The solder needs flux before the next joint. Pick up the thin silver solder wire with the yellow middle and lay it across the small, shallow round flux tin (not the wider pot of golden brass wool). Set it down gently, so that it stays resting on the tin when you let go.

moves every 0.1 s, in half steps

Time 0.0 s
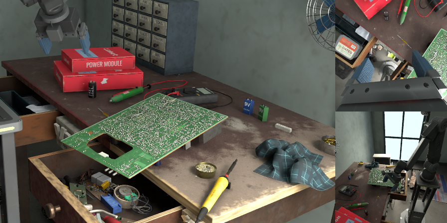C521 R440574542515586549599489487094

R500500500500500500460
R509506505500498500460
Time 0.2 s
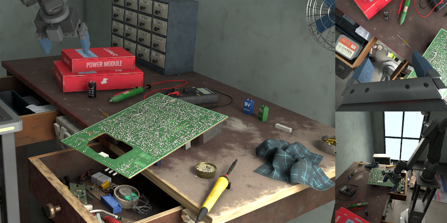C521 R440574542515586549599489487094

R524518511500494500460
R539534519500486502500
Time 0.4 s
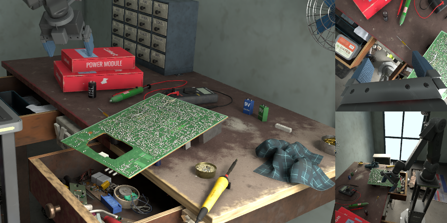C521 R443576544514586549599490491094

R552550525503478504500
R554558525504472503500
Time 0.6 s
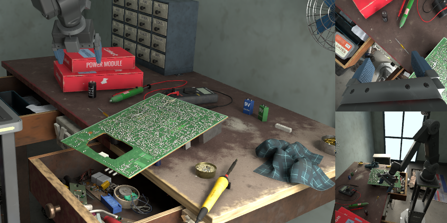C521 R449582547507586551600491500086

R550558524509470505460
R543556523511468507460
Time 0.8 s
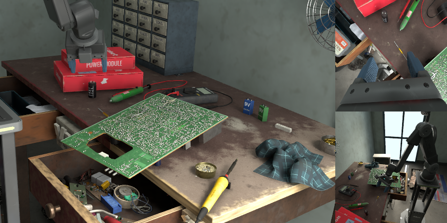C521 R454589549499584554599493511068

R539556519511468507461
R532556516511470509500
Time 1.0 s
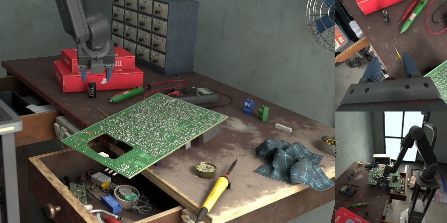C521 R458595551490582557597495523050

R528558514511470509500
R524558513511472509500
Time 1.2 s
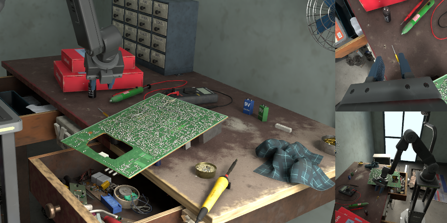C521 R461601553481579559594497534034

R519554510511476509500
R515546506509482507500
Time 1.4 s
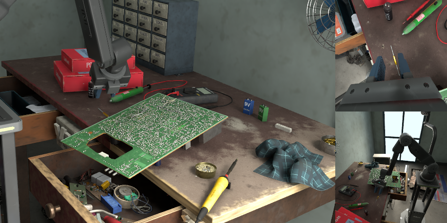C521 R463607554474576560591499541033

R511536505507488505500
R506522501504492503500
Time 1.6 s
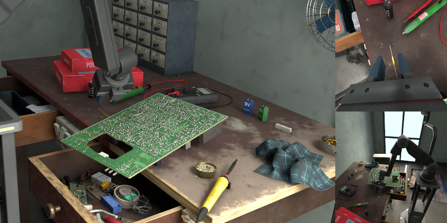C521 R464610554470574560589500545033

R502510500
R502504500
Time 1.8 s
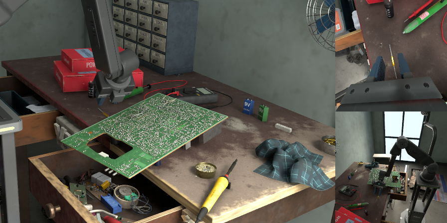C521 R464611554469573560589500546033

hold
hold
R500502502
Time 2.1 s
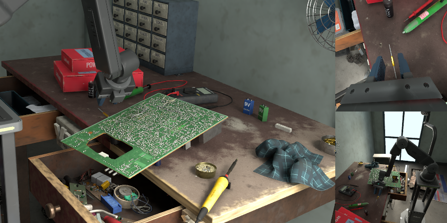C521 R464611554469573560589500546033

R497512508
R494524517
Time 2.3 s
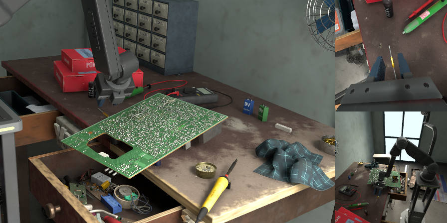C521 R464613556469573560589500546033

R496530515500502500500
R499532508
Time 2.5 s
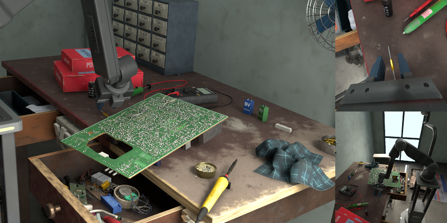C521 R463616557469573561589500545033

R500528502
R502520500
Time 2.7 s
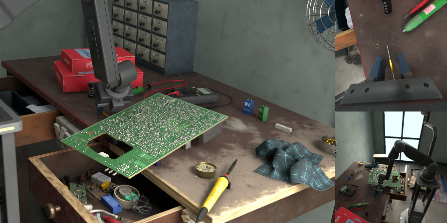C521 R463619557469573561589500545033

R502510498
hold
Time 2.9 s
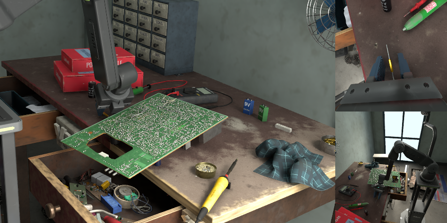C521 R464620557470573561589500545033

hold
R500500500
R500500500500500500473
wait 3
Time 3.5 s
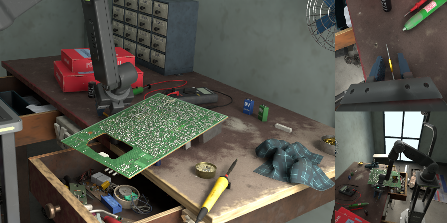C521 R464620557470573561589500545032

hold
hold
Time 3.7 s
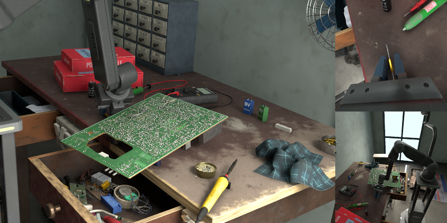C521 R464620557470573561589500545014

hold
hold
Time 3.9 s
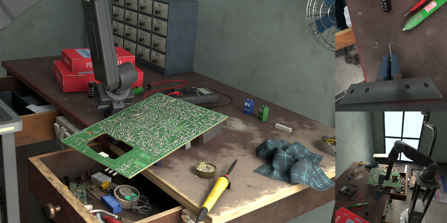C521 R464620557470573561589500545006

R500498500500500500497
R500486500
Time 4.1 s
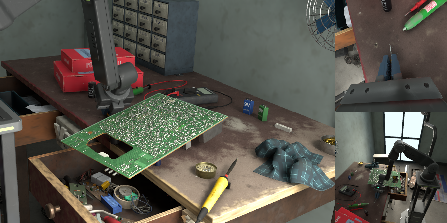C521 R464620557470573561589500545006

R502470500
R502448498500500500504
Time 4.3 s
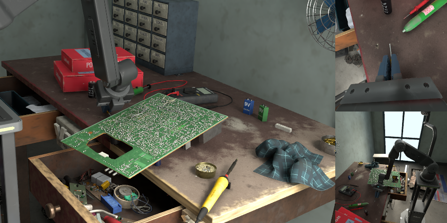C521 R464617557470573561589500545006

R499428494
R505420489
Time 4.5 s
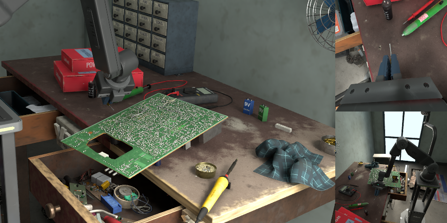C521 R464609556470573561589500545006

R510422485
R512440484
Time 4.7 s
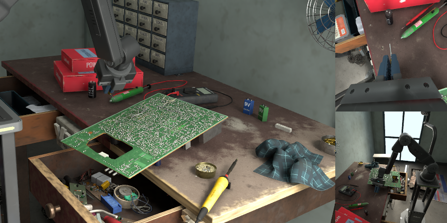C521 R465601555470574561589500545006

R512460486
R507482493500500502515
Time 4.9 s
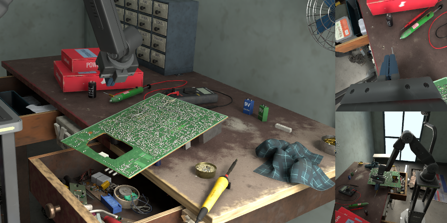C521 R466596553470573561589500545000

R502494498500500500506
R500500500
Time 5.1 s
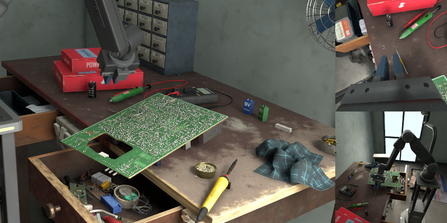C521 R466595553470573561589500545017

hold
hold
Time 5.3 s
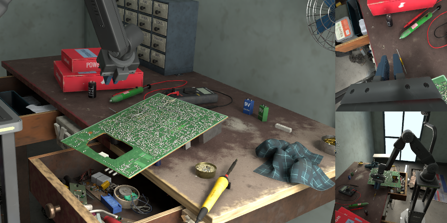C521 R466595553470573561589500545009

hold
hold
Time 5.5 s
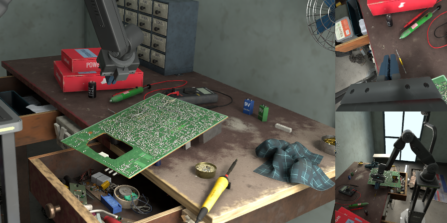C521 R466595553470573561589500545002

R511512505496496499531
R519526508489490495500
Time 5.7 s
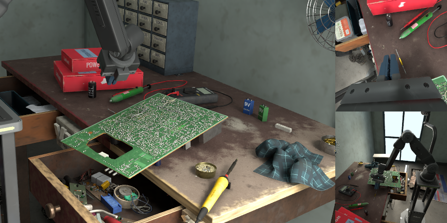C521 R467596553469574559589500546002

R525540509483484490500
R527548509478480487500
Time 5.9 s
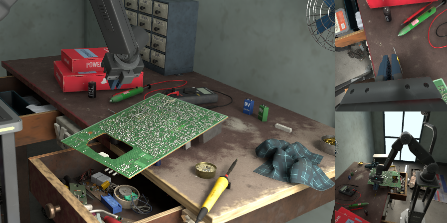C521 R470600554469579553586500551011

R523550507478480485500
R519548506482482486500
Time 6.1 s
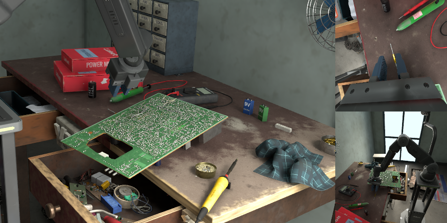C521 R472606555469585543582500558029

R513540504487486490500
R506532503491492493500
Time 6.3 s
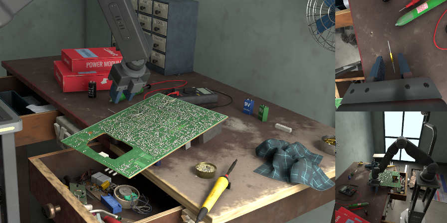C521 R474610555470588537578500562033

R503518504495496495500
R500506502498498498500
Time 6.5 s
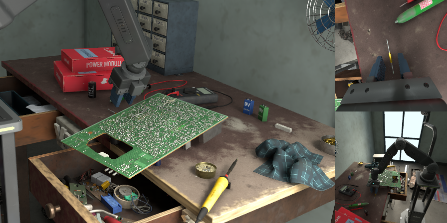C521 R474613556472589535577500564033

hold
hold
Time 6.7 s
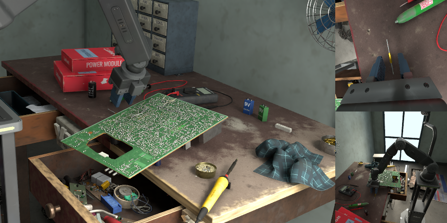C521 R474613556472589534577500564033

R491510507500498500500
R480520515500496500500
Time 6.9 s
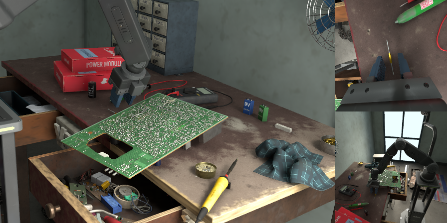C521 R474614556471589534577500564033

R481530513
R491534505500498500500
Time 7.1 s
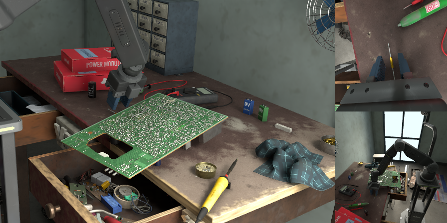C521 R471617558471589534576500565033

R496528503
R498518502
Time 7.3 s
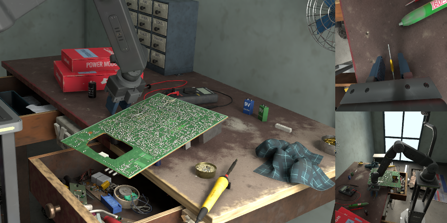C521 R471620558471590533575500566033

R498510500
hold
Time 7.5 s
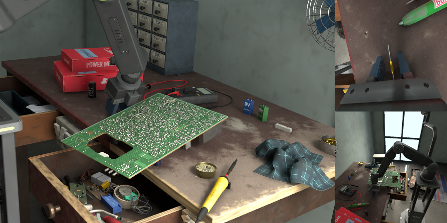C521 R471621558471589534575500566033

hold
R500500500500500500473
hold
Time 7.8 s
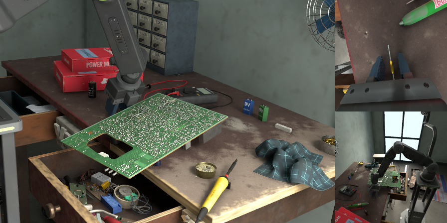C521 R471621558471589534575500566033

hold
hold
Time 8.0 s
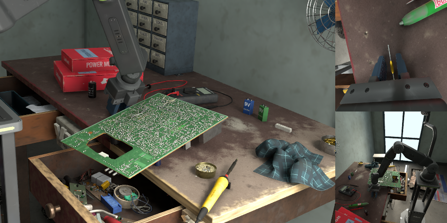C521 R471621558471589534575500566021

hold
hold
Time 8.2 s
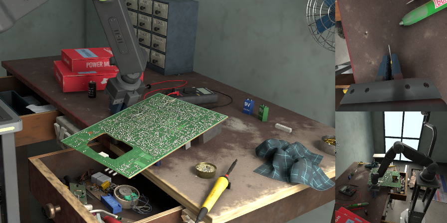C521 R471621558471589534575500566007

hold
R500500500500500500497
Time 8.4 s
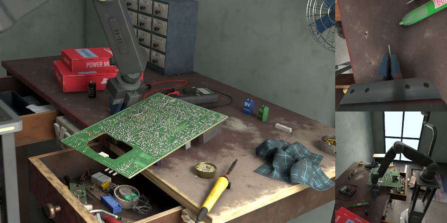C521 R471621558471589534575500566006

hold
hold
R500498500500500500504
